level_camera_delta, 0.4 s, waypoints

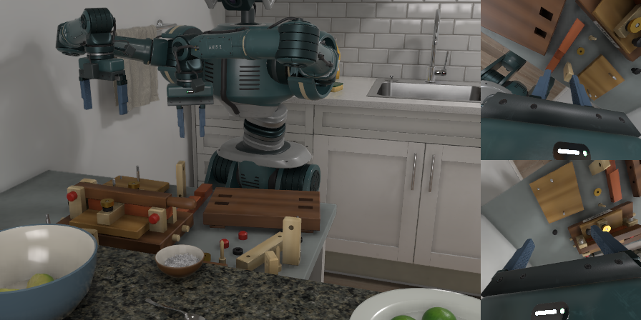R -341 286 1309, 0 100 0, 86 0 -52, 110. L -124 348 1291, 1 100 0, -100 1 -9, 38. Base. Camera 543, 0 31 95, 100 1 0

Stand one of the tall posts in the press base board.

R470506505500500500500 L462549541500526501500 B500500500
